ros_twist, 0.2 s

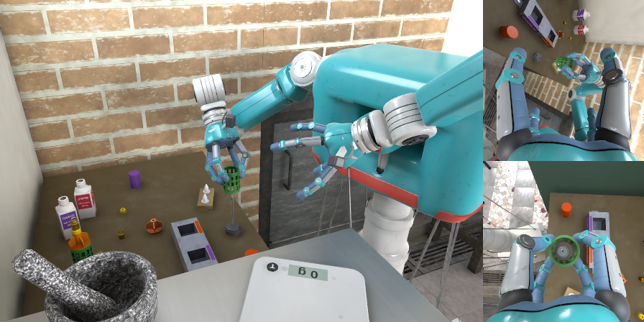R 394 -199 159, 18 60 -78, 53 -72 -44, 39, tips 0 -25 123, 27 0 123, 0 27 123, -27 0 123. L 350 -38 251, 33 -77 -54, 80 -7 59, 126, tips 0 73 123, 73 0 123, 0 -73 123, -73 0 123. Base. Camera 850 390 587, -57 -68 -46, -77 64 0

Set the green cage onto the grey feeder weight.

right_twist: {linear: {x: -0.002, y: -0.002, z: -0.007}, angular: {x: 0.00, y: 0.00, z: 0.00}}
right_gripper: {position: 0.024}
right_thumb: {thumb_x: 0.000, thumb_y: 0.000, thumb_z: 0.000}
right_index: {index_x: 0.000, index_y: 0.000, index_z: 0.000}
right_middle: {middle_x: 0.000, middle_y: 0.000, middle_z: 0.000}
right_ring: {ring_x: 0.000, ring_y: 0.000, ring_z: 0.000}
left_twist: {linear: {x: 0.000, y: 0.000, z: 0.000}, angular: {x: 0.00, y: 0.00, z: 0.00}}
left_gripper: {position: 0.126}
left_thumb: {thumb_x: 0.000, thumb_y: 0.000, thumb_z: 0.000}
left_index: {index_x: 0.000, index_y: 0.000, index_z: 0.000}
left_middle: {middle_x: 0.000, middle_y: 0.000, middle_z: 0.000}
left_ring: {ring_x: 0.000, ring_y: 0.000, ring_z: 0.000}
cmd_vel: {linear: {x: 0.000, y: 0.000}, angular: {z: 0.00}}
